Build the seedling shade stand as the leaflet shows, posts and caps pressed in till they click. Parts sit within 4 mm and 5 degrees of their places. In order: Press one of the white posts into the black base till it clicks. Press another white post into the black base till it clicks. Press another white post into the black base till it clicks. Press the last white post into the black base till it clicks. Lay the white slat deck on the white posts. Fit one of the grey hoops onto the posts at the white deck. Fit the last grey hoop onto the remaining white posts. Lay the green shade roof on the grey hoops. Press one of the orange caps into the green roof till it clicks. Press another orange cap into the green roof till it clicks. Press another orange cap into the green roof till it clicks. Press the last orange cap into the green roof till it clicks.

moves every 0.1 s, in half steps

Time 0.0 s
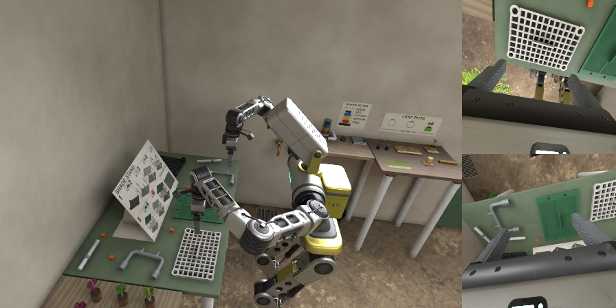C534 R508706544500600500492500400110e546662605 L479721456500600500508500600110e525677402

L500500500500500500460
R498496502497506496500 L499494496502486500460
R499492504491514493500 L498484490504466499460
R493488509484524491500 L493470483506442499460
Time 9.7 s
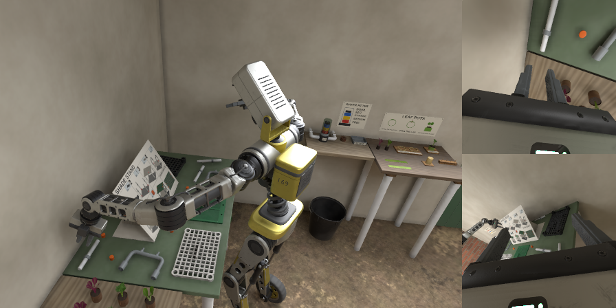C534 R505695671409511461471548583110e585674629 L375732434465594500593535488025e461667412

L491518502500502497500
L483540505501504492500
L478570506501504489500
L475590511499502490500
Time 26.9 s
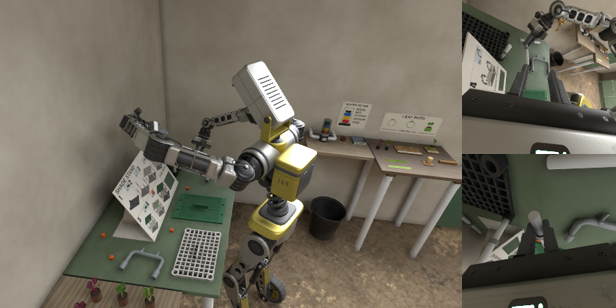C534 R459755612471585457589540520014e539679616 L428685557548558565586455476034e443645463

R436466548524450548500
R440468547528454547500
R446468542530456546500
R455468534531460547500
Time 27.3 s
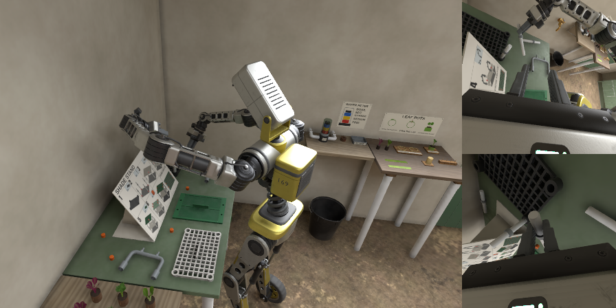C534 R447748622456581461558559556014e533683611 L428685557548558565586455476034e443645463

R466468525532464546500
R476468521532466546500
R481468514534468545500
R487472509535468543500
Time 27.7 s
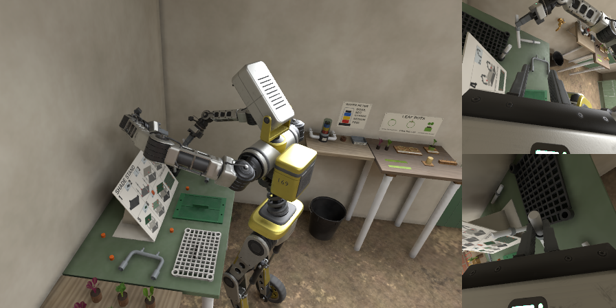C534 R441741625439572468522555581014e538682615 L428685557548558565586455476034e443645463

R490474506535470543500
R492476507537470542500
R491480505540470542500
R493484504541472541500
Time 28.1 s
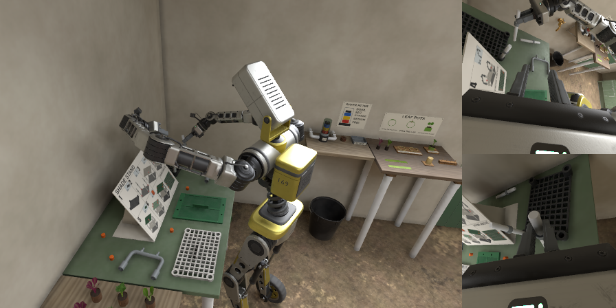C534 R439736627425559471488531594014e546685619 L428685557548558565586455476034e443645463

R494490505543474540500
R494496505539478532500e517522501
R495502504531484523500
R496502501518492511500
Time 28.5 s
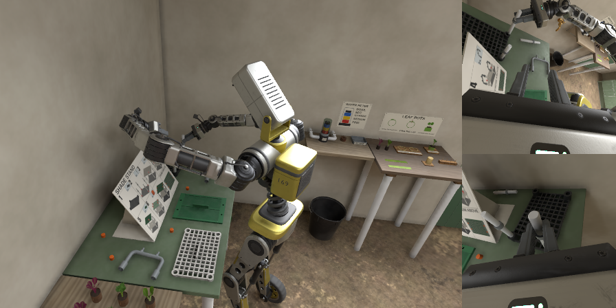C534 R438736628417550474471502596014e550690620 L428685557548558565586455476034e443645463

hold
hold
hold
R500508497
R499514496500498500500
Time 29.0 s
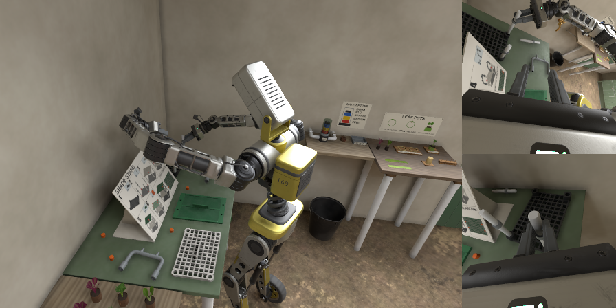C534 R438737627417550474471501596014e550691620 L428685557548558565586455476034e443645463

R499516498
R500514500
R500514500
R500514500
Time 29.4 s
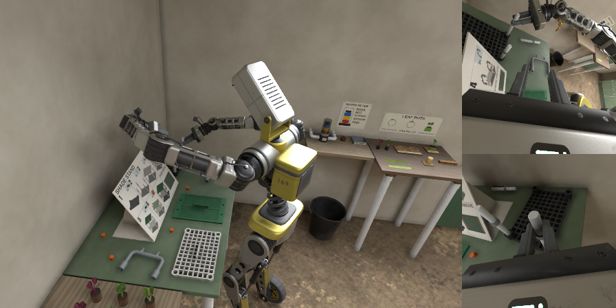C534 R438740627417550474470501595014e549693618 L428685557548558565586455476034e443645463

R500516500
R500520500
R500522500
R500526500
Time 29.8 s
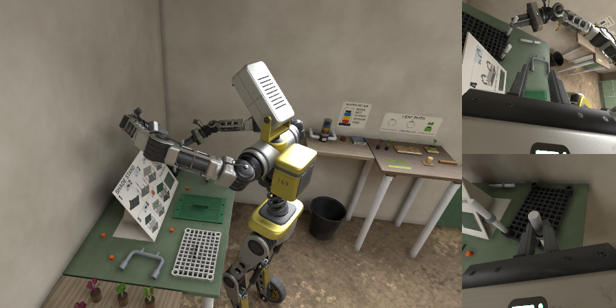C534 R438744627417550474470501595014e548696617 L428685557548558565586455476034e443645463

R500532500
R500538500
R503552500
R504562499502500496500
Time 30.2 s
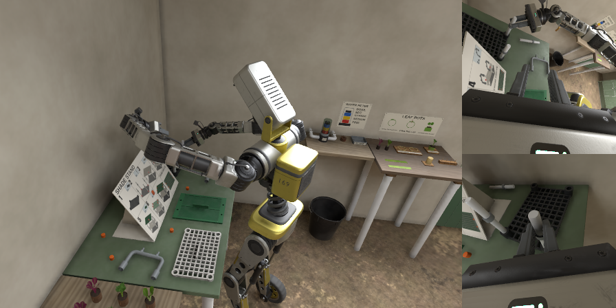C534 R438745627416547473470500595014e547698615 L428685556548558566586456476034e443645463

R504562499
hold
hold
R503542500503500492500
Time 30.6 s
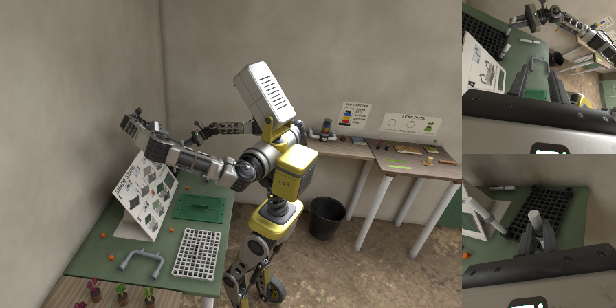C534 R438745627415545473470500595014e547699614 L428685556548558566586456476034e443645463

R503524500502500496500
R500512500500500497500
R500502500502500499520
R500500500
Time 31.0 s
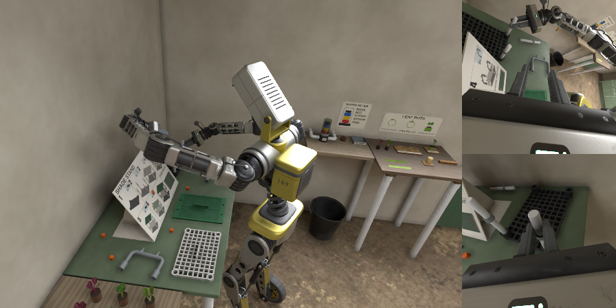C534 R438745627415546473470500595029e548699616 L427685557548558565586455476034e443645463

hold
hold
R503496500
R522486507
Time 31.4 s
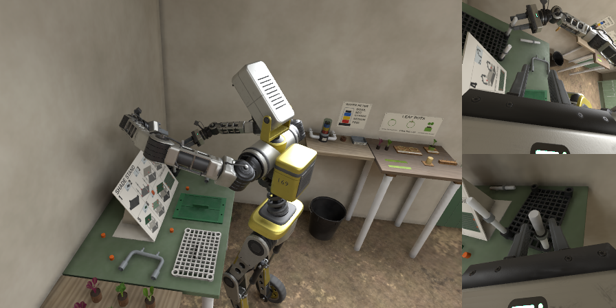C534 R438744627415546473470500595034e549699616 L427685557548558565586455476034e443645463

R540478513496502501500
R545480511477514504500
R537492505457526506500
R531508502443532505500
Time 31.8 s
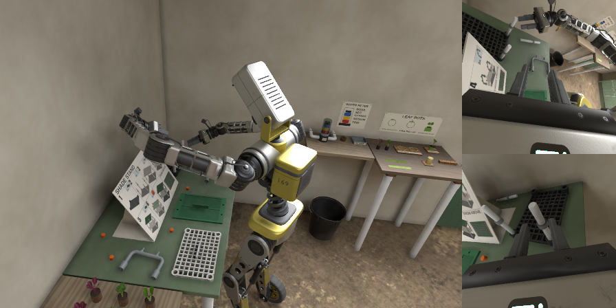C534 R447741629411538476482520596034e560699620 L428685557548558565586455476034e443645463

R528520499438536502500
R529530496436540497500
R527534495438540496500
R527536495437540494500
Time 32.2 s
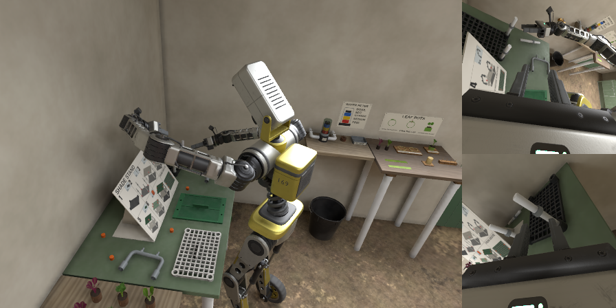C534 R453748628406531487509562578034e570705619 L428685557548558565586455476034e443645463

R529536496437542492500
R528532499440542489500
R530528498441540488500
R530524501443540489500
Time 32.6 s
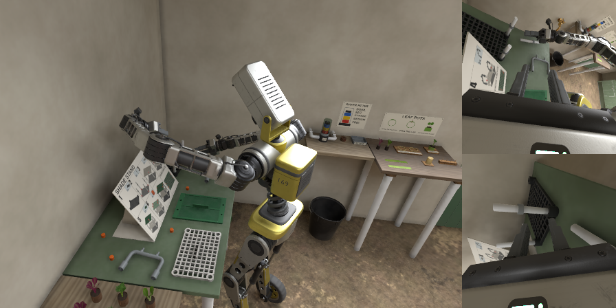C534 R459754628407536501534587536034e576706619 L428685557548558565586455476034e443645463

R531520502443542489500
R534514502441540488500
R534506505443540486500
R535504507444540485500
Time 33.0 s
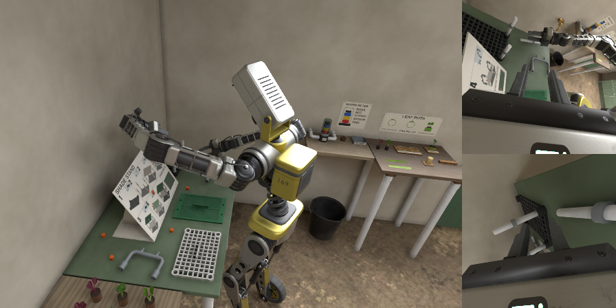C534 R466757629413547511545588485034e580701622 L428685557548558565586455476034e443645463

R537500505444540485500e515468514
R539496505443538486500
R541494507443538486500
R540492510444538485500
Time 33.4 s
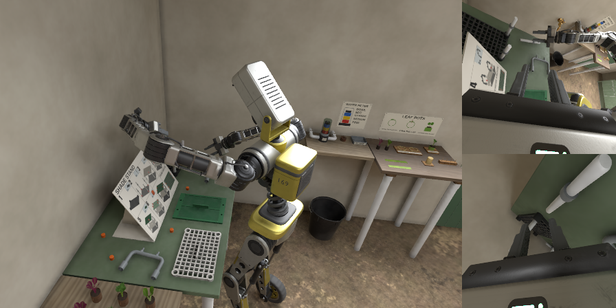C534 R475756630422561513542567439034e584694625 L428685557548558565586455476034e443645463

R541492507444538485500
R539498505443536484500
R538504507443536484500
R534516505444534485500
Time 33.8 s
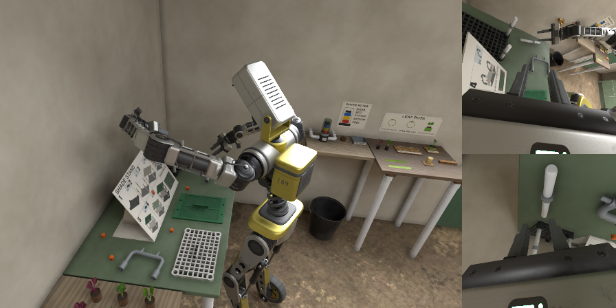C534 R483756632433574505527530409034e586686627 L428685557548558565586455476034e443645463

R530528501447532485500
R520532498457526487500
R510528496468518488500
R505518496483508493500
